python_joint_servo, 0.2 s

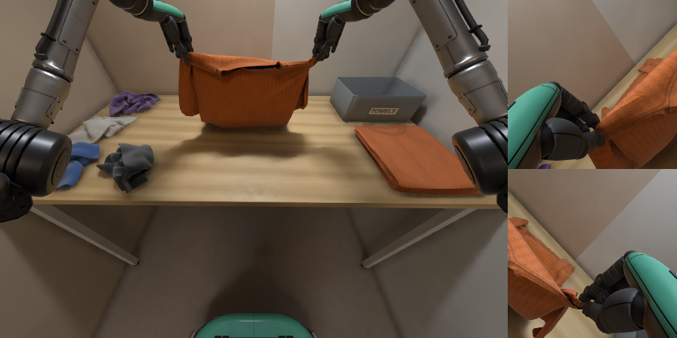R joints 96 27 -43 62 55 -73 4, 745 -187 300, 25 8 -96, 92 30 26, 0, tips 14 44 123, 23 53 126, 5 42 123, -12 47 122, -28 49 109. L joints 93 23 -34 61 49 -76 1, 746 193 300, 25 -8 -96, -92 30 -26, 0, tips 17 -43 125, 22 -57 127, 4 -46 125, -12 -47 121, -28 -49 109. Torso joints 181. Base. Head 0 34. Camera 177 0 425, 69 0 -72, 0 -100 0
right.servo_j([1.670, 0.467, -0.747, 1.085, 0.967, -1.268, 0.078])
right.gripper.move(0.000)
right.move_thumb(0.014, 0.044, 0.123)
right.move_index(0.023, 0.053, 0.126)
right.move_middle(0.005, 0.042, 0.123)
right.move_ring(-0.012, 0.047, 0.122)
right.move_little(-0.028, 0.049, 0.109)
left.servo_j([1.618, 0.406, -0.589, 1.069, 0.853, -1.326, 0.018])
left.gripper.move(0.000)
left.move_thumb(0.017, -0.043, 0.125)
left.move_index(0.022, -0.057, 0.127)
left.move_middle(0.004, -0.046, 0.125)
left.move_ring(-0.012, -0.047, 0.121)
left.move_little(-0.028, -0.049, 0.109)
torso.move(0.181)
base.move(0.000, 0.000, 0.000)
head.move(-0.001, 0.601)

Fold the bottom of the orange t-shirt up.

right.servo_j([1.644, 0.490, -0.744, 1.140, 0.968, -1.283, 0.102])
right.move_thumb(0.022, 0.082, 0.099)
right.move_index(0.017, 0.024, 0.112)
right.move_middle(0.006, 0.035, 0.118)
right.move_ring(-0.012, 0.048, 0.122)
left.servo_j([1.590, 0.424, -0.586, 1.118, 0.855, -1.341, 0.037])
left.move_thumb(0.022, -0.086, 0.097)
left.move_index(0.019, -0.028, 0.113)
left.move_middle(0.006, -0.035, 0.118)
left.move_little(-0.028, -0.050, 0.109)
